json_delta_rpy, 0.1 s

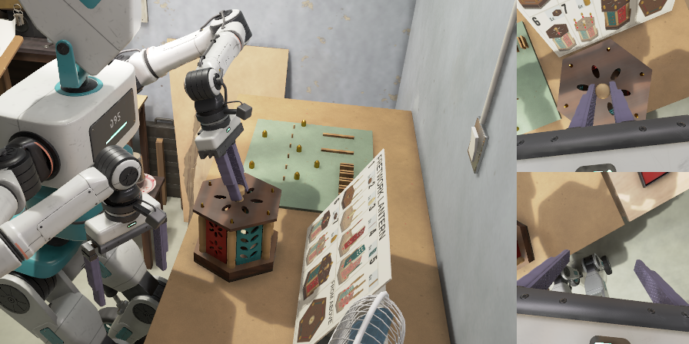R 319 -299 148, 0 0 -100, -50 -87 0, 128. L 440 -3 182, 33 -4 -94, -12 -99 0, 27. Base. Camera 735 -1008 948, -20 80 -56, 96 27 4

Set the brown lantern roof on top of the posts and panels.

{"left": {"grip": 0.31}}
